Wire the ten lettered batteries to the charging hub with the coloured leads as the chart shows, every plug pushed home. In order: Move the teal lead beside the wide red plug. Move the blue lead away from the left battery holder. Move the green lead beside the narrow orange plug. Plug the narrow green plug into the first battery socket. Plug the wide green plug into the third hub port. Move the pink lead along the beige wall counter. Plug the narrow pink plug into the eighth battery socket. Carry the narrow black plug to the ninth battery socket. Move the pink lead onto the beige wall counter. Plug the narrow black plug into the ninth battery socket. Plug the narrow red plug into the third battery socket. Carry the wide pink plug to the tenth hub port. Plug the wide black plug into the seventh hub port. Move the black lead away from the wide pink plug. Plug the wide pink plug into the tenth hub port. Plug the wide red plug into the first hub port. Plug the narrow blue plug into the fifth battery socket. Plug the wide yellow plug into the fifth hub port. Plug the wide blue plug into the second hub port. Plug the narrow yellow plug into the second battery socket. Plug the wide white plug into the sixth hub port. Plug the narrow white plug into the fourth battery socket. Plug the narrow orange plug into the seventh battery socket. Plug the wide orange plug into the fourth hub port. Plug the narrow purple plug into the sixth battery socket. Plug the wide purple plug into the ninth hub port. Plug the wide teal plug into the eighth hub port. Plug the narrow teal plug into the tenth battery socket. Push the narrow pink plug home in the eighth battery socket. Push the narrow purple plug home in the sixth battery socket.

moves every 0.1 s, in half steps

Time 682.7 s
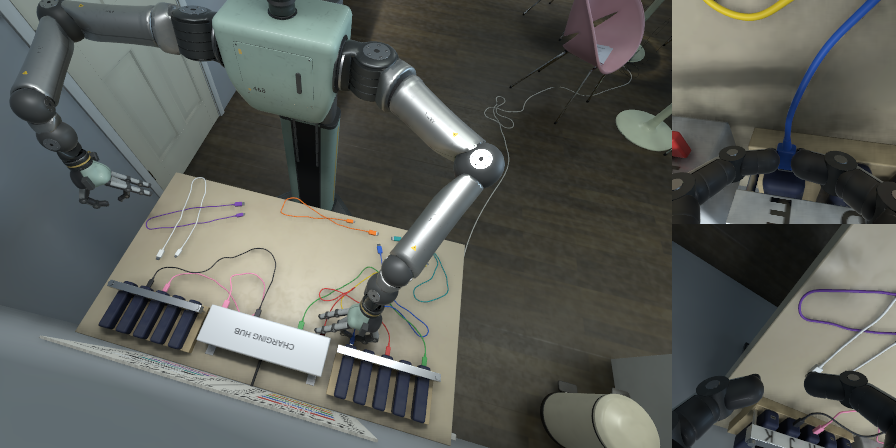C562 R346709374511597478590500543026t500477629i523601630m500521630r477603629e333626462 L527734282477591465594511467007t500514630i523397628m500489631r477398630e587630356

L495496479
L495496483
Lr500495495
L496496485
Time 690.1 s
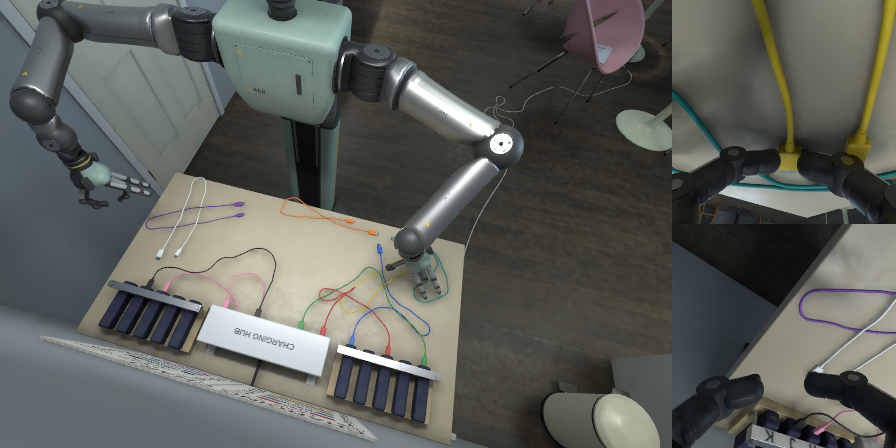C562 R346709374511597478590500543026t500477629i523601630m500521630r477603629e333626462 L586741340542590505479505598010t500518629i523403634m500490631r477406637e600629369

L502494502t500490495i500505503m500513492r500502501
Li500505504m500514492r500503502
L501496504t500489494i500506504m500515491r500504503
Li500506504m500516490r500505503
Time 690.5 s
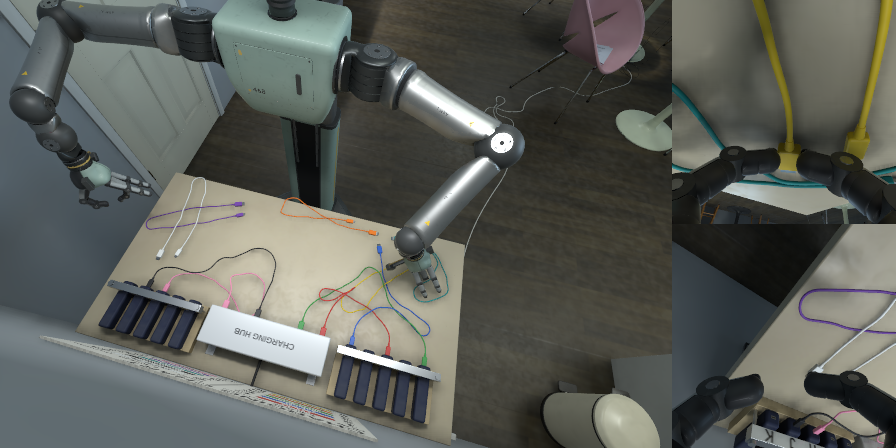C562 R346709374511597478590500543026t500477629i523601630m500521630r477603629e333626462 L586741340543590505479505598010t500517629i523408637m500490631r477409638e600629369

Li500504503m500517489
Lt500488493i500505503m500518488r500503502
Lr500503501
Li500502501m500519487r500502501
Lt500487492i500503502m500520486
Li500494496r500493496
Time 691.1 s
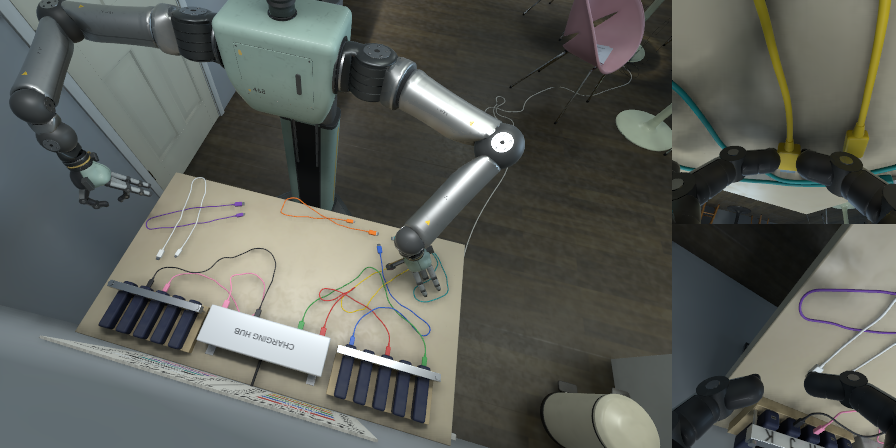C562 R346709374511597478590500543026t500477629i523601630m500521630r477603629e333626462 L586740340543590505479505598010t500517630i523410639m500490631r477415642e600629369

Li500485488r500484489
Li500485487r500484488
Li500486487r500487490
Li500496496
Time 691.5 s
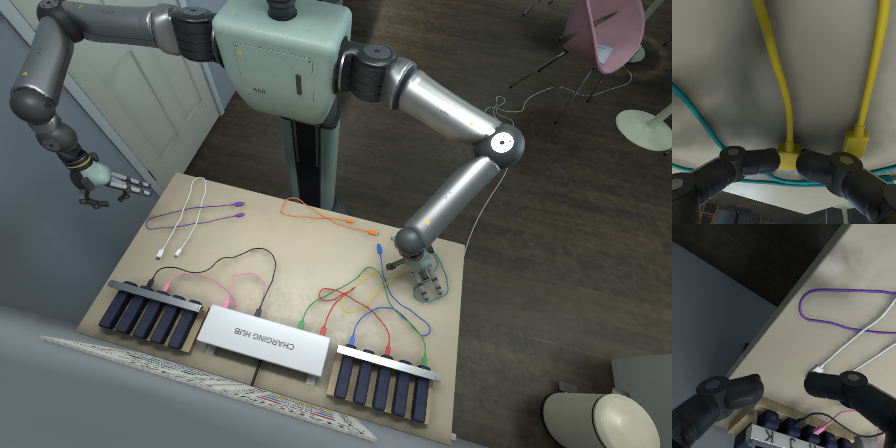C562 R346709374511597478590500543026t500477629i523601630m500521630r477603629e333626462 L586741340543590505479505598010t500517630i523394626m500490631r477398630e600629369

Li500501501
hold
Li500503503
hold
hold
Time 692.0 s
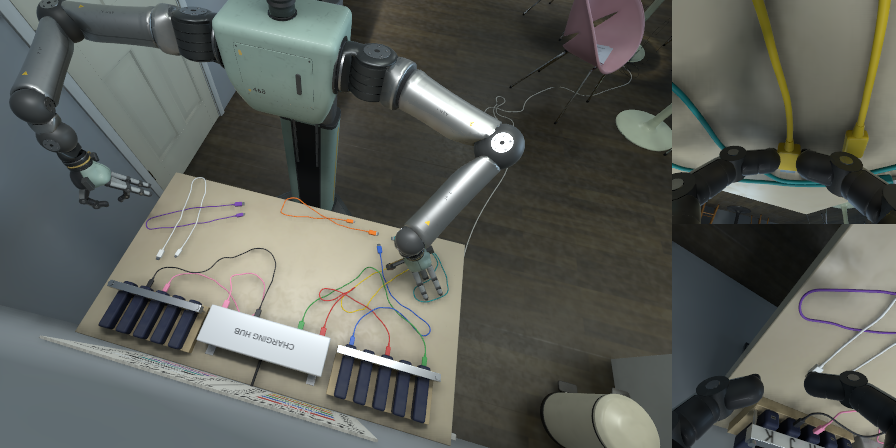C562 R346709374511597478590500543026t500477629i523601630m500521630r477603629e333626462 L586741340543590505479505598010t500517630i523397628m500490631r477396628e600629369

L486468500498518500500
L468440497498538500500
L449440500500550500500
L435452504500556500500
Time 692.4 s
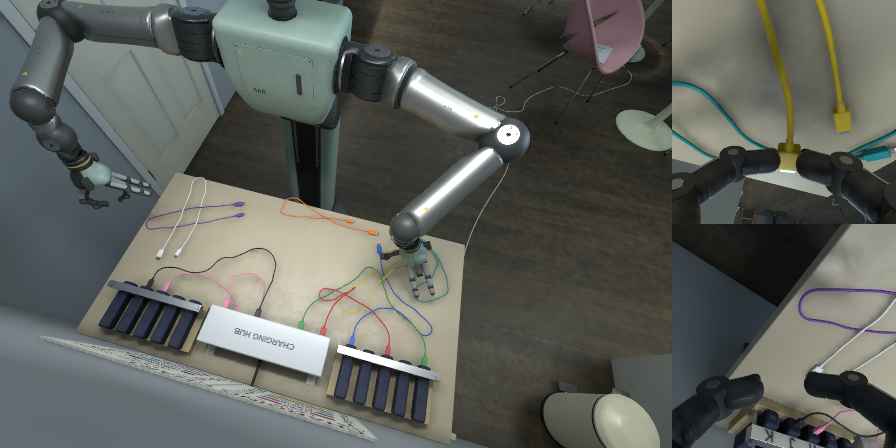C562 R346709374511597478590500543026t500477629i523601630m500521630r477603629e333626462 L580731340542591494503505600010t500517630i523397629m500490631r477396628e602626372

L422460506500560498500e479476477
L414466507500562498500e471476465
L410470504500562500500e465480462
L406476506500562500500
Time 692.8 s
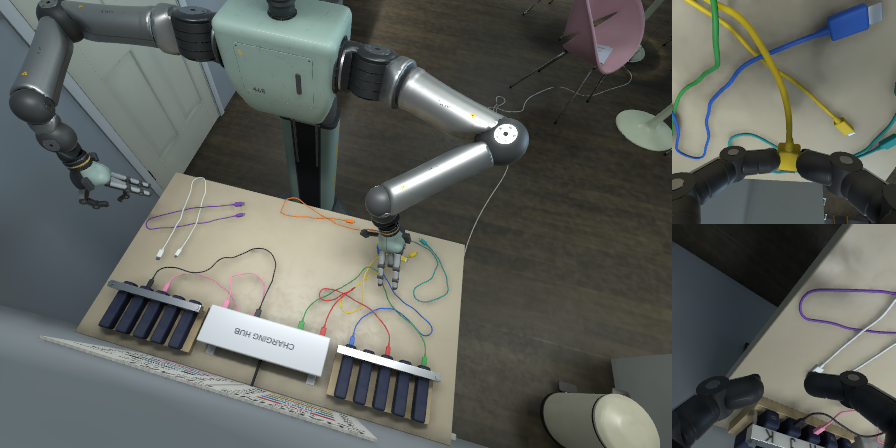C562 R346710374511597478590500543026t500477629i523601630m500521630r477603629e333626462 L562724340535590475548505588010t500517630i523397629m500490631r477396628e597622366

L402480505500560500500
L400484503500558500500
L399488501500558500500
L397492500500556502500e440490456
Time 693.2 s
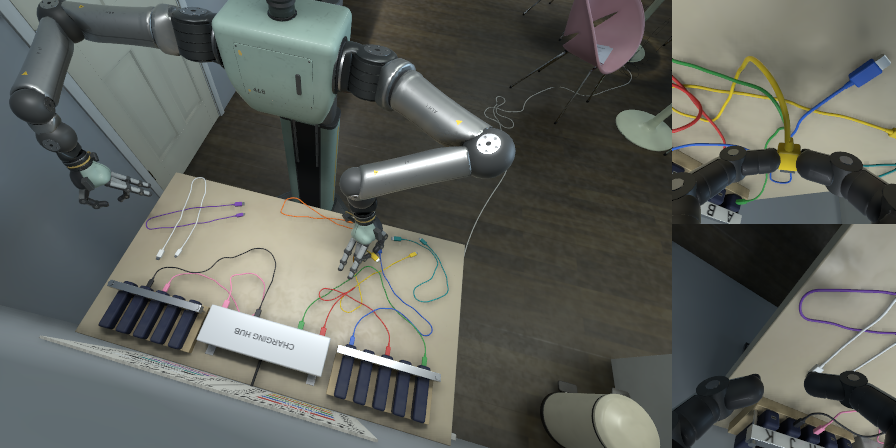C562 R346709374511597478590500543026t500477629i523601630m500521630r477603629e333626462 L539720340522590462582505558010t500517630i523397629m500490631r477396628e585620355

L397494498502554502500
L396494492500554500500
L397498486500550500500
L396500482500548502500
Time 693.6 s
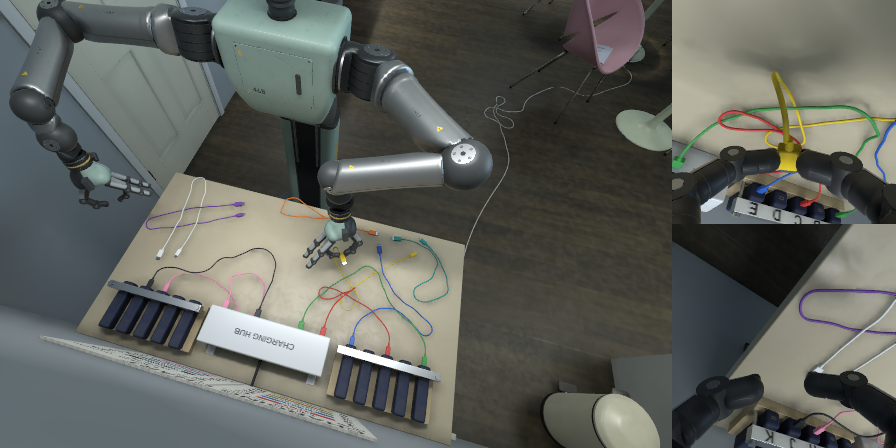C562 R346710374511597478590500543026t500477629i523601630m500521630r477603629e333626462 L516720338506590457598504521010t500517630i523397629m500490631r477396628e571619347

L400502478500546502500e462506482
L403504473500546502500e466504485
L409510460500544502500e476514488
L421518447500540502500e487518494
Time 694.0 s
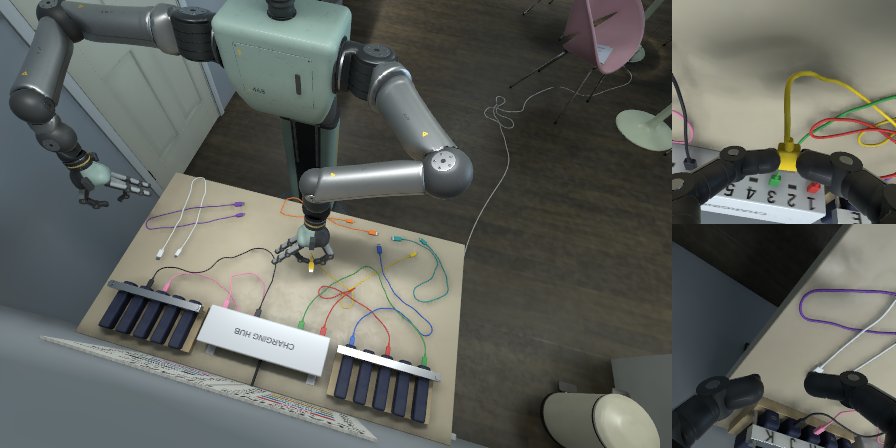C562 R346710374511597478590500543026t500477629i523601630m500521630r477603629e333626462 L494721332491590458599504487010t500517630i523397629m500490631r477396628e563621343

L437522438500534502500e491520495
L448524433500530502500e491520495
L465520440500518502500e489518494
L478516448500504502500e483514493
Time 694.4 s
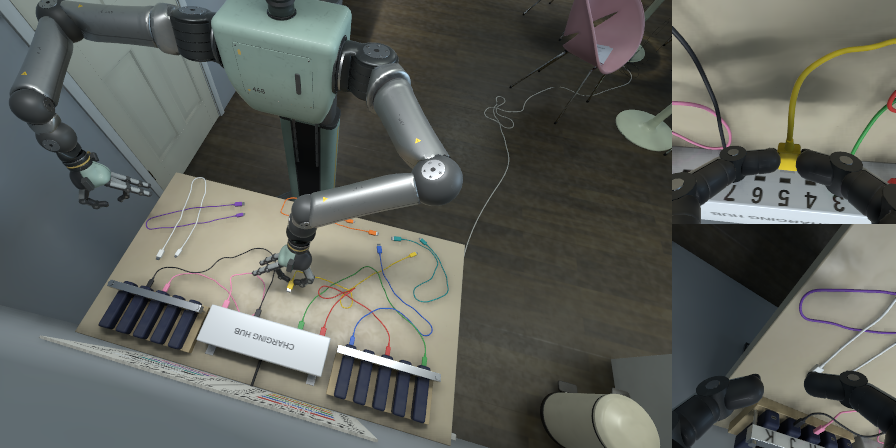C562 R346710374511597478590500543026t500477629i523601630m500521630r477603629e333626462 L481726319482591462594504466010t500517630i523397629m500490631r477396628e559624342

L479522440501496504500e479520493
L476530434e471524489
L483528443502496502500e473522490
L492514460500498502500e483508493
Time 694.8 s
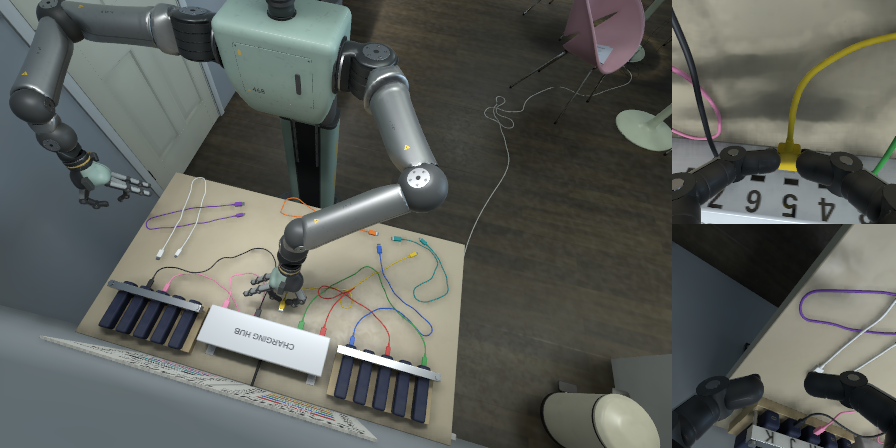C562 R346710374511597478590500543026t500477629i523601630m500521630r477603629e333626463 L475732305482591463595506468010t500517630i523397629m500490631r477396628e553629340

L499506482e490504498
hold
hold
hold
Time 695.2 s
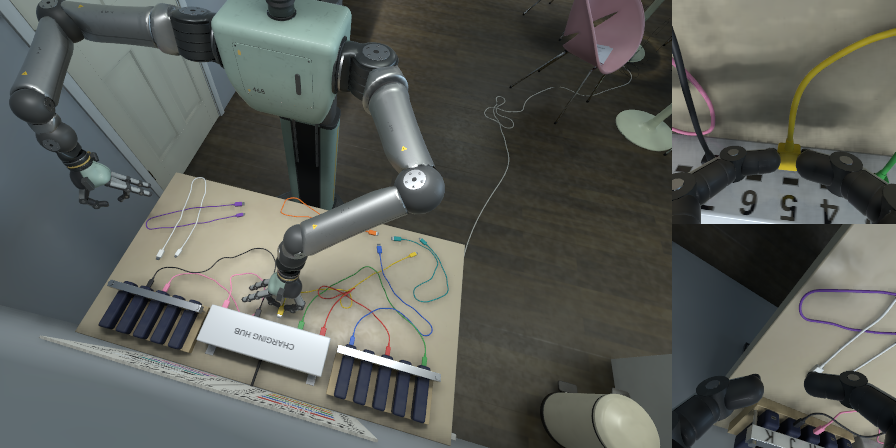C562 R346709374511597478590500543026t500477629i523601630m500521630r477603629e333626463 L475733303481591462595506468010t500517630i523397629m500490631r477396628e552629340

L503496492
L504496484502500500500
L502496484
L500498488
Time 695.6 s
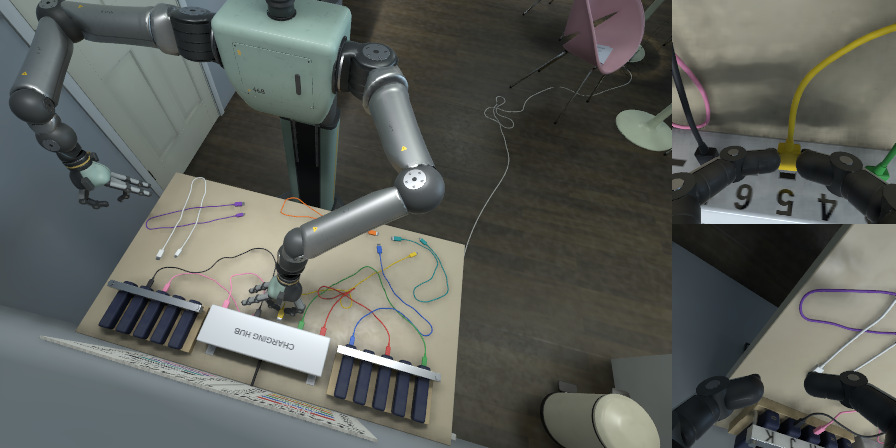C562 R346710374511597478590500543026t500477629i523601630m500521630r477603629e333626463 L475733300481591463595507469010t500517630i523397629m500490631r477396628e552629340

L500498490
L500498490
L498498486
L497498483
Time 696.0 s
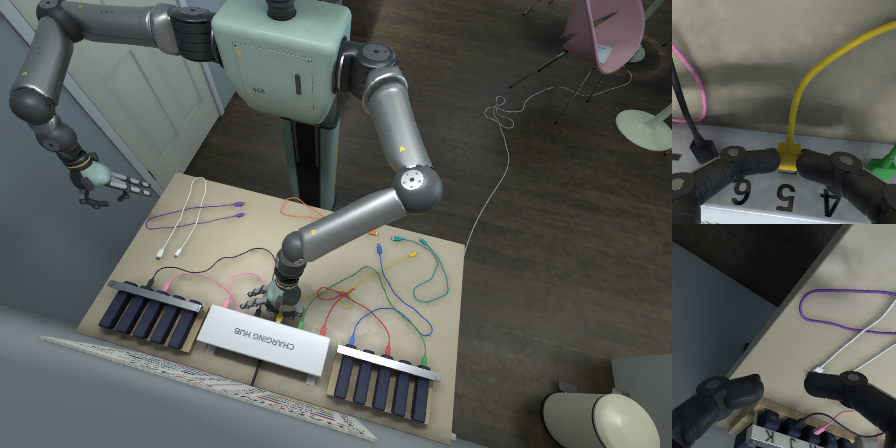C562 R346710374511597478590500543026t500477629i523601630m500521630r477603629e333626463 L474733298481591463595507468010t500517629i523397629m500490631r477396628e551629340

L497496479
L496496475
L496496475498498502500
L497498481
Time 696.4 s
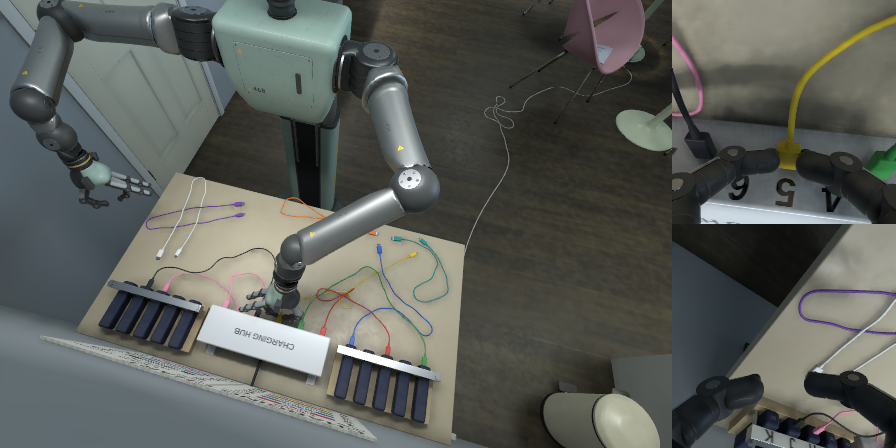C562 R346709374511597478590500543026t500477629i523601630m500521630r477603629e333626462 L474733296481591464595507469010t500517629i523397629m500490631r477396628e550630340

hold
hold
L498496488
L500496490
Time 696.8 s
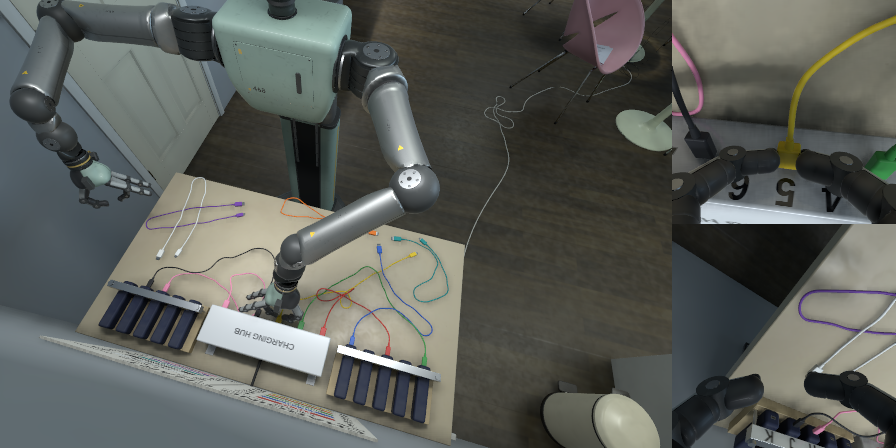C562 R346709375511597478590500543026t500477629i523601630m500521630r477603629e333626462 L474733296481591463595507469010t500517629i523397629m500490631r477396628e550630340

L499496492
hold
hold
L499496494t500493497m500511494
L500496498t500500499m500501500
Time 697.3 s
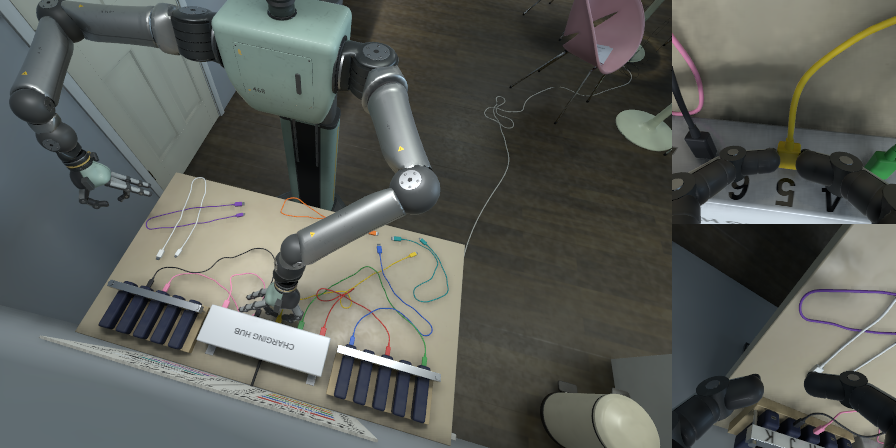C562 R346709374511597478590500543026t500477629i523601630m500521630r477603629e333626462 L474733296481591463595507469010t500517629i523397629m500490631r477396628e550630340

Lt500501500m500499500
L500492498
L502470500500502500500t500502500m500498500
L508442503500510500500m500498500e516464502
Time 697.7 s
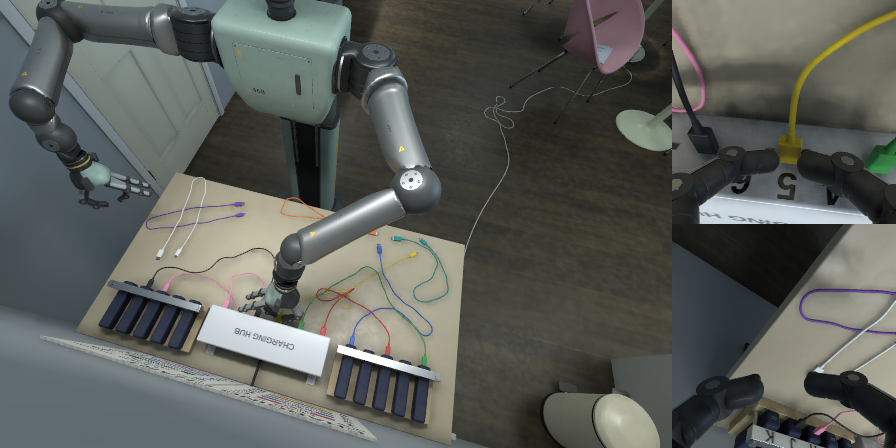C562 R346710374511597478590500543026t500477629i523601630m500521630r477603629e333626463 L474730295481591463595507468011t500518629i523397629m500489631r477397628e551628340

L531430519500532500500t500505500m500494500e558450517
L555434537500556500500t500506500m500491500
L571458549500570500500t500504500
L577484552500574500500t500501500r500501501
